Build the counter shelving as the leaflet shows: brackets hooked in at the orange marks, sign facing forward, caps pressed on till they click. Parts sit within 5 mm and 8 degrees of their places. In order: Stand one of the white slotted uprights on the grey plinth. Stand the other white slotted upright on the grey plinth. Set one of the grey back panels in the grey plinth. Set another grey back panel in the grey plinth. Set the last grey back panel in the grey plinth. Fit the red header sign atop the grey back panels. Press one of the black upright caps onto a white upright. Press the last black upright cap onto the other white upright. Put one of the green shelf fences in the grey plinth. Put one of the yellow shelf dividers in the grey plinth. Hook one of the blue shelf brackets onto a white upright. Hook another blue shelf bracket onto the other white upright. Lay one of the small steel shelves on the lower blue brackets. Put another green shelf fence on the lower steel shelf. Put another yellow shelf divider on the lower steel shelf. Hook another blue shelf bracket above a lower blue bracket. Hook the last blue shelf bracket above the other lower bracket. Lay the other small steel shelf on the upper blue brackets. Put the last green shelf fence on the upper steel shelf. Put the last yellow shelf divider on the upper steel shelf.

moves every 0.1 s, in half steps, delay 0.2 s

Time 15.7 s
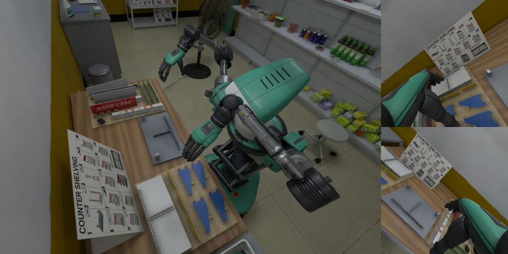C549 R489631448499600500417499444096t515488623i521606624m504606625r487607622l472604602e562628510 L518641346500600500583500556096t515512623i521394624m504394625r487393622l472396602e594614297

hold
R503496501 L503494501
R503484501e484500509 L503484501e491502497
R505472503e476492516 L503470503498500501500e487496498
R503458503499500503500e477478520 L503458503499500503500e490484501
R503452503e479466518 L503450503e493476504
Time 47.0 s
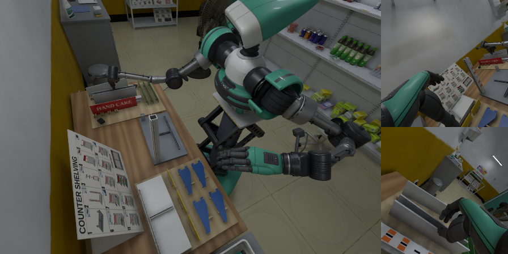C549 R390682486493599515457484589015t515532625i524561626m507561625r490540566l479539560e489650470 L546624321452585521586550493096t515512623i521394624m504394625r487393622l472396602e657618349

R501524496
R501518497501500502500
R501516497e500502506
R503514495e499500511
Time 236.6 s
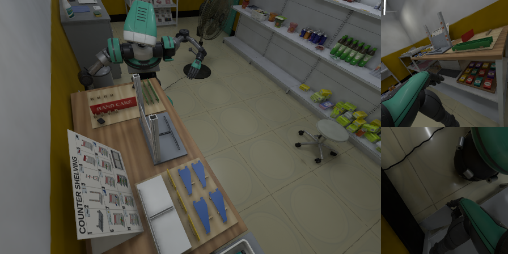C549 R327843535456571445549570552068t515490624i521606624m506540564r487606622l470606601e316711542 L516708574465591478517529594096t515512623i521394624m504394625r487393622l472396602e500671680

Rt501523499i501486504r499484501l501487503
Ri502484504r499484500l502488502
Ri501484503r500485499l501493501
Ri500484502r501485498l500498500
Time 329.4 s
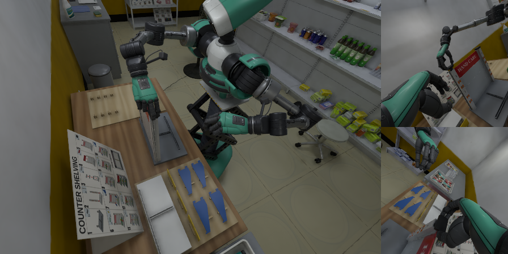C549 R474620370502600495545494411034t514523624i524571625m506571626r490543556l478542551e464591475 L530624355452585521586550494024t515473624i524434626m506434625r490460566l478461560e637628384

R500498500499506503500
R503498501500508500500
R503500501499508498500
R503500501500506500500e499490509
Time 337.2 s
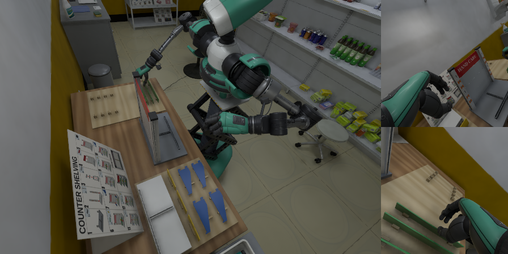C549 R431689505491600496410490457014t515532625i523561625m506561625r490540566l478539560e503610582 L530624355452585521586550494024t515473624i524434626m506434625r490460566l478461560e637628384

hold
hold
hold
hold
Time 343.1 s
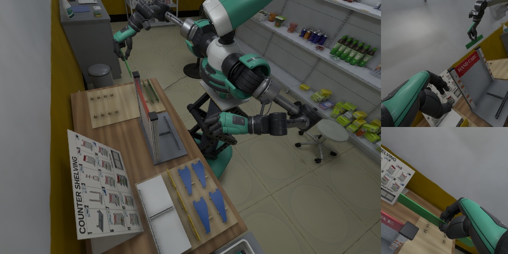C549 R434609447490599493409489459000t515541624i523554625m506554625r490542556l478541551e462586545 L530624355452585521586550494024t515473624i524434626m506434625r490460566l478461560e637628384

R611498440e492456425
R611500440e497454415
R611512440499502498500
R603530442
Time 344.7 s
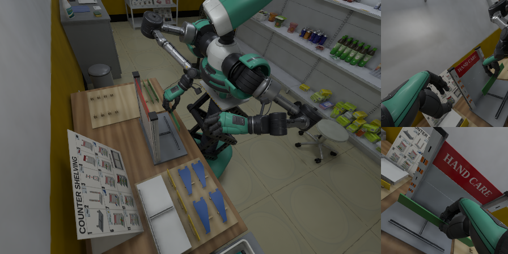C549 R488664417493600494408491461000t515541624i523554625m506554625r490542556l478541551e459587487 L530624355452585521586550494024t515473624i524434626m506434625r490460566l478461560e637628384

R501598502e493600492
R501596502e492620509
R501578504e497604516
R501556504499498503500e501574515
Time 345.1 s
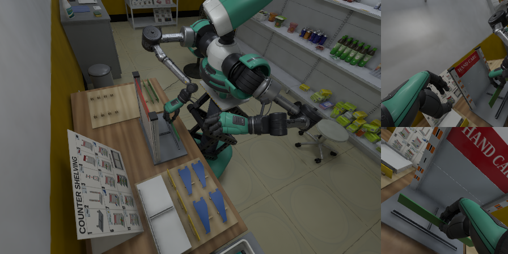C549 R489684417493600494408491461000t515541624i523554625m506554625r490542556l478541551e458601483 L530624355452585521586550494024t515473624i524434626m506434625r490460566l478461560e637628384

R501528502e501540510
hold
Rt502517493i498489495r500501500l500501500
R500500500
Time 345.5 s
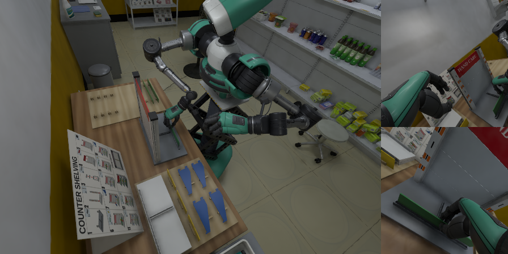C549 R489694417492599493409490460000t515541624i523554625m506554625r490542556l478541551e458618485 L530624355452585521586550494024t515473624i524434626m506434625r490460566l478461560e637628384

R500500500499500498500
R503496497497502497500
R506492494494502496500
R507494496496502495500
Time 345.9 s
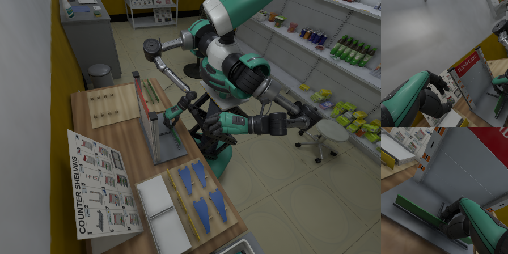C549 R489694417493599493409491460000t515540624i524553625m506554625r490543556l478542551e458618486 L530624355452585521586550494024t515473624i524434626m506434625r490460566l478461560e637628384

hold
R500498500
hold
hold
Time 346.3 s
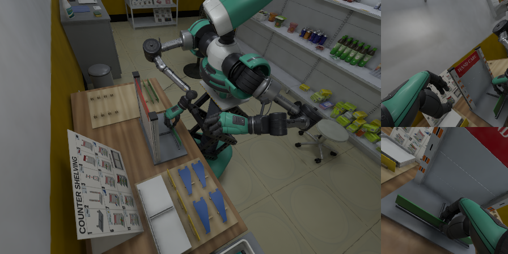C549 R490693416496599490408492462000t515540624i524553625m506554625r490543556l478542551e457618486 L530624355452585521586550494024t515473624i524434626m506434625r490460566l478461560e637628384

R500500500501502502500
R498498501501506502500
R498498501501506502500
R498498501501506502500
hold
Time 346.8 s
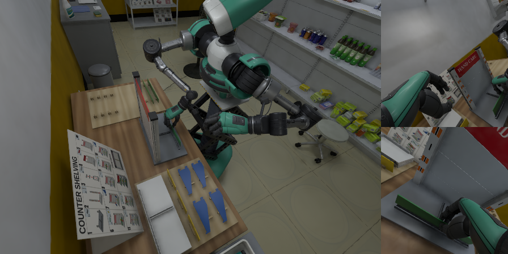C549 R489693416495599491407492464000t515540624i524553625m506554625r490543556l478542551e458619486 L530624355452585521586550494024t515473624i524434626m506434625r490460566l478461560e637628384

hold
R504508499503500501500
R504516501
R501516504
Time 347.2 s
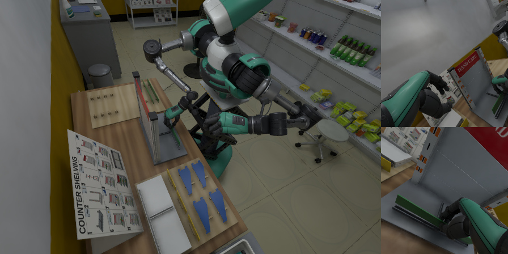C549 R489693416494599491406491466000t515540624i524553625m506554625r490543556l478542551e458619485 L530624355452585521586550494024t515473624i524434626m506434625r490460566l478461560e637628384

R498512507
R497510505503500501500
R499510503504500501500
R499512498504500501500
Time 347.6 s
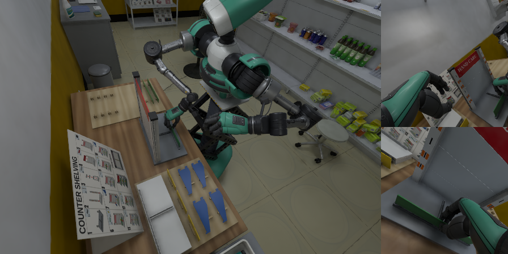C549 R489696417493599493406491466000t515540624i524552625m506554625r490543556l478542551e459621484 L530624355452585521586550494024t515473624i524434626m506434625r490460566l478461560e637628384

R501516497504500501500
R501512497
hold
hold
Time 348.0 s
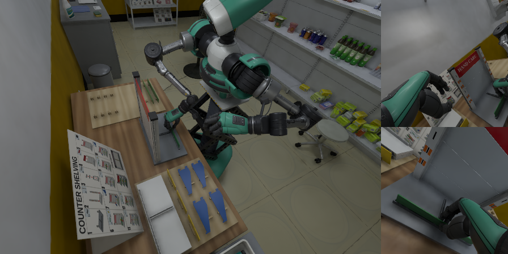C549 R489699417492600496407491465000t515541624i524553625m506554625r490543556l478542551e460622483 L530624355452585521586550494024t515473624i524434626m506434625r490460566l478461560e637628384

Rt503514495i498492497m500493497
Rt501505499i499497499m500498499
Rt500499500i500501500m500501500
Rt500499500i500501500m500501500
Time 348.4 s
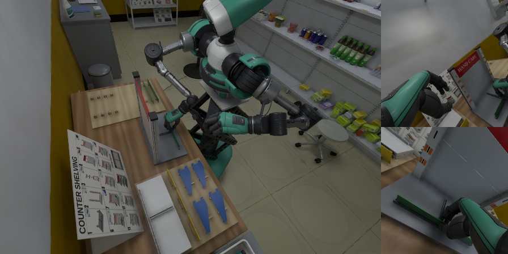C549 R489699417492600496407491465000t515540624i524553625m506554625r490543556l478542551e460623483 L530624355452585521586550494024t515473624i524434626m506434625r490460566l478461560e637628384

Rt500498500i500502500m500502500
Rt500498500i500502500m500502500
Rt500495500i500506500m500506500r500499501l500499501
Rt500490500i500511500m500510500r500499504l500500503
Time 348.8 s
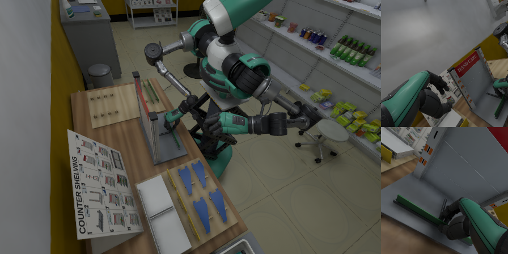C549 R489699417493600496407492465003t515538625i524555625m506556625r490543556l478542551e460623483 L530624355452585521586550494024t515473624i524434626m506434625r490460566l478461560e637628384

Rl500499504
Rr500499507l501497504
Rl501498504
Rr500499505l501499504
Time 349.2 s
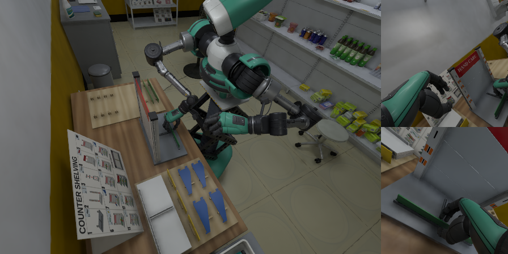C549 R489699417493600496407492465022t515529625i524565625m506566625r490542560l478541554e460623483 L530624355452585521586550494024t515473624i524434626m506434625r490460566l478461560e637628384

Ri499500500
hold
Rl500500501
hold
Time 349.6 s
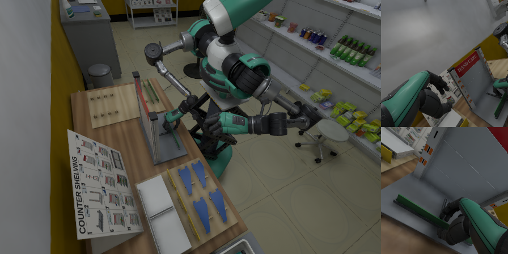C549 R489699417493600496407492465024t515528624i524566625m506566625r490540566l479539559e460623483 L530624355452585521586550494024t515473624i524434626m506434625r490460566l478461560e637628384

hold
R500476500e497484497 L493510498499496490500
R500450500e492470501 L482522496499492479500
R500422500e489460506 L470536493499486466500
R499406498e489454510 L463546489499480458500
R499390498e489448512 L456558487496476451500
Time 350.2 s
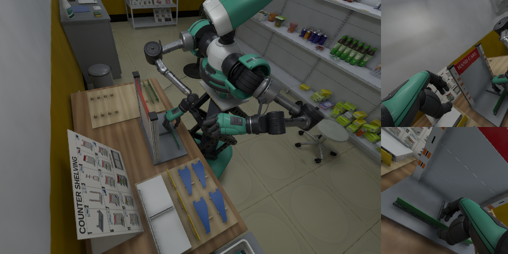C549 R490695417492600496407491465024t515528624i523566625m506566625r490540566l479539560e459620483 L528626355457588519590544496024t515473624i524434626m506434625r490460566l478461560e637625381

R499378498e491444511 L451566485492474450500
R499374498e492444513 L446574484486470452500
R496374501501500497500e495428516 L444580483481468456500
R491374511499496490500e491418543 L439588482475466462500
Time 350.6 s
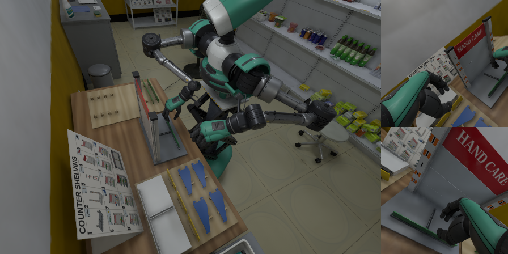C549 R490673417492600495407491465024t515528624i523566625m506566625r490540566l479539560e457609485 L521638352485598513599514510024t515473624i524434626m506434625r490460566l478461560e632611368

R485376526497492480500e485434577 L437596481469468470500
R479384545497484467500e479468619 L435598482466472482500
R472392560497478459500e482492647 L435598482466476494500
R463406573492472452500 L441598480469482508500
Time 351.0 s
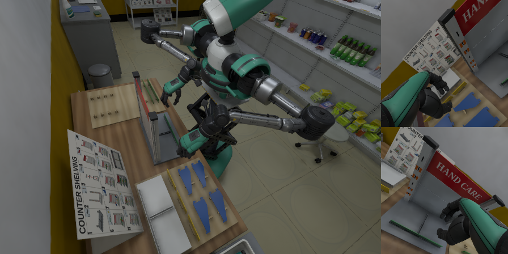C549 R488648419499600495407497463024t515528624i523566625m506566625r490540566l479539560e455595494 L510656347511599497594490532024t515473624i524434626m506434625r490460566l478461560e613605351

R458418584487470448500 L445596480472490518500
R457442592478468448500 L459594484479496520500
R455464599470468453500 L471588489486498515500
R452486609461468460500 L485570492492498509500
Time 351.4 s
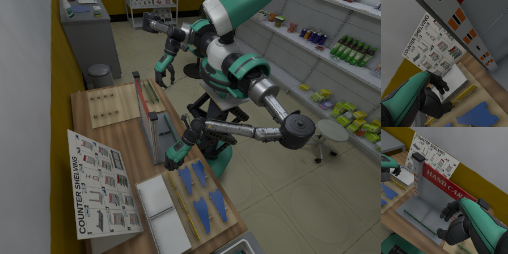C549 R483628433529595492418521446024t515528624i523566625m506566625r490540566l479539560e453597526 L498675343510597479589500545024t515473624i524434626m506434625r490460566l478461560e596609343

R450496616456472468500 L495550497
R449502620450480483500 L502526499
R452502621446490497500
R453500623449498513500e679454594
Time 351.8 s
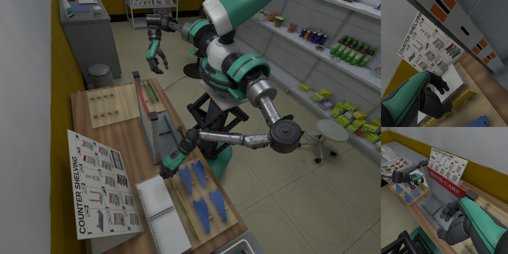C549 R475623454556580481440525424024t515528624i523566625m506566625r490540566l479539560e472606563 L493690341504596473589509545024t515473624i524434626m506434625r490460566l478461560e589613342

R455500623454504526500e668470562
R458498621463510540500e656494537
R461498618472514549500
R467498610487514555500e618532507
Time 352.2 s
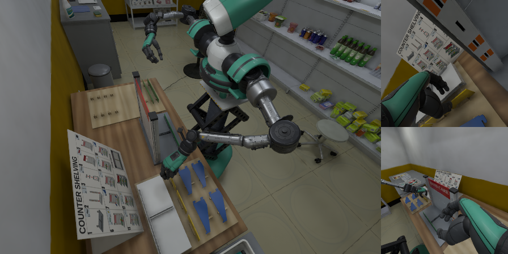C549 R466623478552574457443493418024t515528624i523566625m506566625r490540566l479539560e507599583 L494691341504596473589509545024t515473624i524434626m506434625r490460566l478461560e589614342

R472498598500514557500e599548499
R477500583508514556500
R479500570511514551500
R484500554511510540500
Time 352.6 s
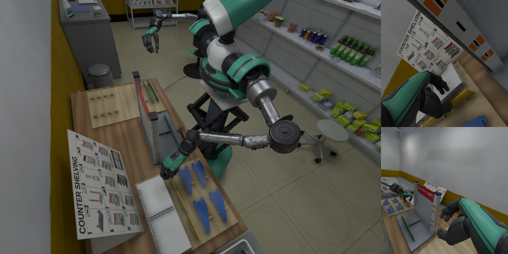C549 R457623500518581444444462427024t515528624i523566625m506566625r490540566l479539560e533604585 L494691341504596473589509545024t515473624i524434626m506434625r490460566l478461560e589613342

R489500537509506527500
R494500521504504513500
R496500508502502506500
hold
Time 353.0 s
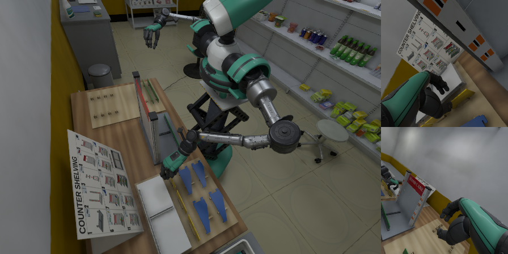C549 R453623512489585449451451428024t515528624i523566625m506566625r490540566l479539560e544610583 L494691341504596473589509545024t515473624i524434626m506434625r490460566l478461560e589614342

hold
L502516499
L504530501
L505538503
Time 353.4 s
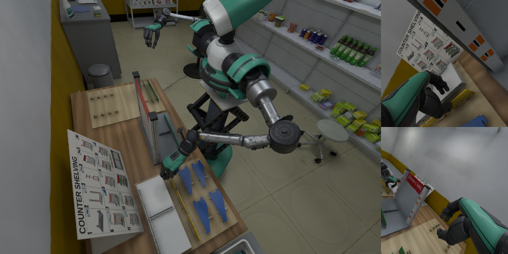C549 R452623513487586450452450428024t515528624i523566625m506566625r490540566l479539560e545611582 L493691341504596473589509545024t515473624i524434626m506434625r490460566l478461560e589614342

L503536501
L501534502
L500526500
L500514500
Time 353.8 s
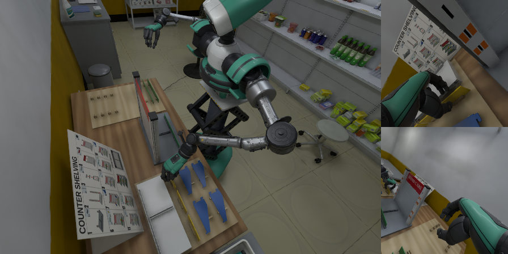C549 R452623513487586450452450428024t515528624i523566625m506566625r490540566l479539560e545611582 L494698341504596473589509545024t515473624i524434626m506434625r490460566l478461560e588616341

hold
L500500500
hold
Lt500497500i500504500m500502500
Lt500495500i500506500m500505500
Li500506500
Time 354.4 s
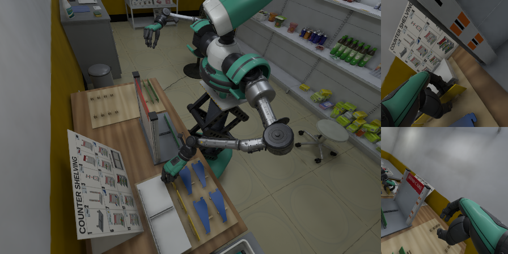C549 R453623513487586450452450428024t515528624i523566625m506566625r490540566l479539560e545611582 L494702341504596473589509545024t515473624i524434626m506434625r490460566l478461560e586617341

Lt500496500i500506500m500505500
Lt500496500i500506500m500505500
Lt500496500i500506500m500505500
Lt499496500i500507499m500505500
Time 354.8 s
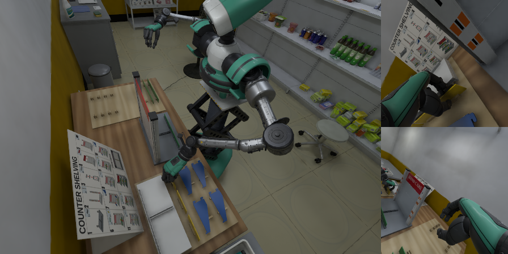C549 R452623513487586450452450428024t515528624i523566625m506566625r490540566l479539560e545611582 L494702341504596473589509545013t515468624i524440626m506439625r490460566l478461560e586617341

Lt499496500m500505500
Lt500496500m500505500
Lt500499500i499501500m500500499
Lt501493497i498504498m500502498r500500499l501500499
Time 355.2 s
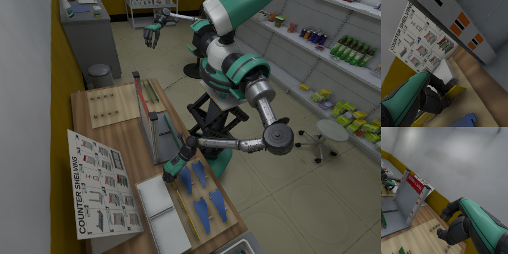C549 R452623513487586450452450428024t515528624i523566625m506566625r490540566l479539560e545611582 L494702341504596473589509545002t515464625i524447625m506445625r490460566l478461560e586617341

Lt501486495i498508497m499505497r500500497l501500497
Lt502482493i498510496m499507497
Lr500500497l501500497
Li497510496m500507496r500500497l501499497
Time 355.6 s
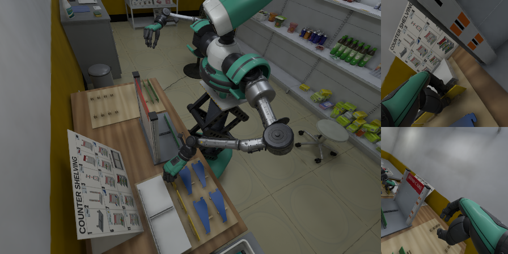C549 R452623513487586450452450428024t515528624i523566625m506566625r490540566l479539560e545611582 L494702341504596473589509545000t515462624i524448625m506447624r490460565l479461558e586617341

hold
Lm500507497r500500497l500500498
L500496500r500499497l500500498
L500476500
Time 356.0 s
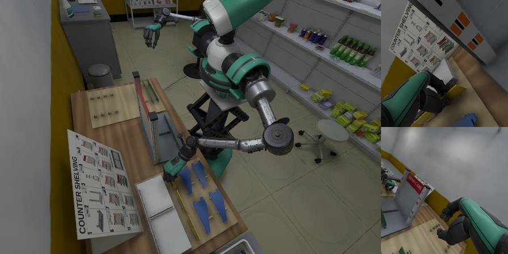C549 R452623513487586450452450428024t515528624i523566625m506566625r490540566l479539560e545611582 L494702341504596473589509545000t515461624i524449625m506448624r490460561l479460555e586617341

L500448500
L500414500r500499498l500499499
L502390499
L500376500
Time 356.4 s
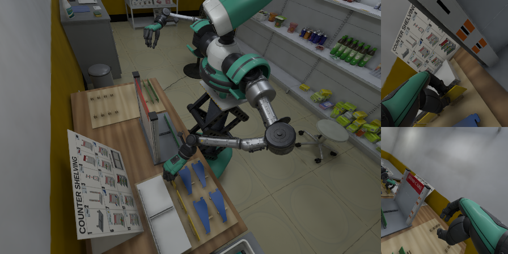C549 R452623513487586450452450428024t515528624i523566625m506566625r490540566l479539560e545611582 L494697341504596473589509545000t515461624i524449625m506448625r490459558l479460553e588615342

L500370500m499507496r499499499l500499499
L500368500
L501368502500502500500
L498368507500504500500
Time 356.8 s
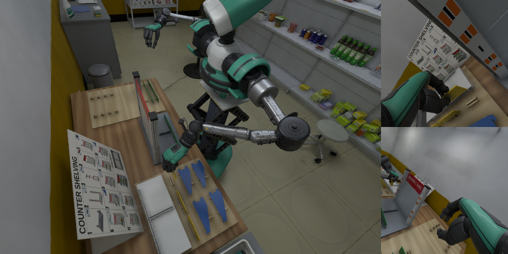C549 R453623513487586450452450428024t515528624i523566625m506566625r490540566l479539560e545611582 L494673341504596473589510545000t515461624i524449625m506448625r490458557l478459552e595609343

L497368511500508500500
L495370523500516500500
L492374534500522500500
L488378546498530501500
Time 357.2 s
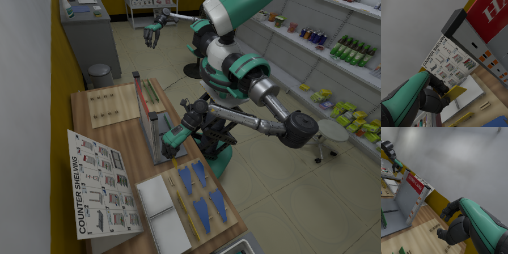C549 R453623513487586450452450428024t515528624i523566625m506566625r490540566l479539560e545611582 L494646342502596472590510543000t515461624i524449625m506448624r490458556l478459551e598606343

Re499500498 L485384558498538501500e470478493
L482406573498548501500e470478493
L480430585496556501500e473482494
L476464592496562501500e475490496
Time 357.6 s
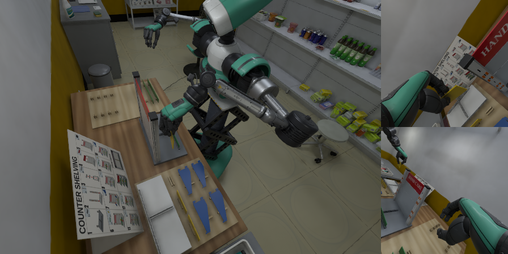C549 R453623513487586450452450428024t515528624i523566625m506566625r490540566l479539560e545611582 L492622351496596471597511524000t515461624i524449625m506448624r490458556l478459551e594602342

L477486594496564501500e475492496
L475500597498566501500e473496494
L475502595498566501500e465496495
L475502595498564501500e453494492
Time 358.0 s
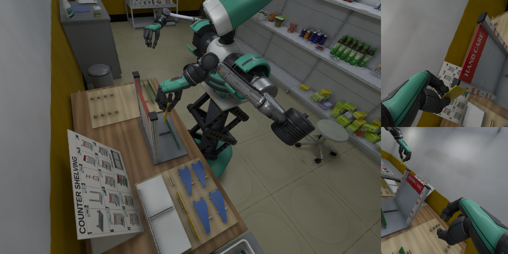C549 R453623513487586450452450428024t515528624i523566625m506566625r490540566l479539560e545611582 L487612369484595472598511482000t515461624i524449625m506448624r490458556l478459551e588599341

L475506595498564501500e449494494
L475526595499564503500
L475552590499562503500
L477584577498554501500
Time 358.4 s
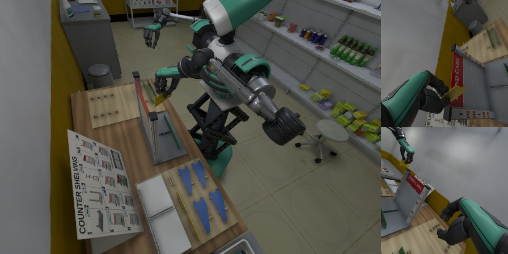C549 R453623513487586450452450428024t515528624i523566625m506566625r490540566l479539560e545611582 L482612389473594480580510441000t515461624i524449625m506448624r490458556l478459551e579598340

L481606563498544501500
L485622549501534502500
L490626539501528502500e481538500
L494628527500518500500
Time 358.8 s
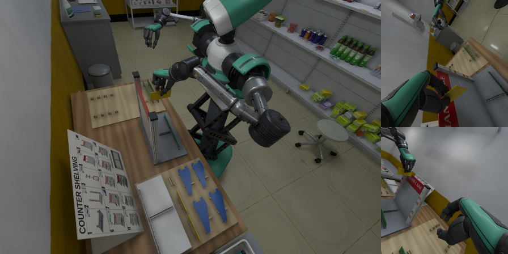C549 R452623513487586450452450428024t515528624i523566625m506566625r490540566l479539560e545611582 L477627406467594490552509415000t515461624i524449625m506448624r490458556l478459551e569602340

L496624514500510500500
L498618507
L501614502
L500610500
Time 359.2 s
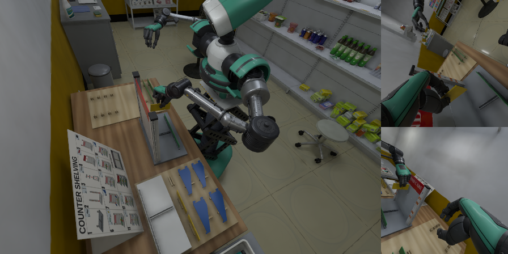C549 R452623513487586450452450428024t515528624i523566625m506566625r490540566l479539560e545611582 L476652412465594495539509408000t515461624i524449625m506448624r490458556l478459551e566610340

L500606500
L500604500e494530506
L502600499
L502580499
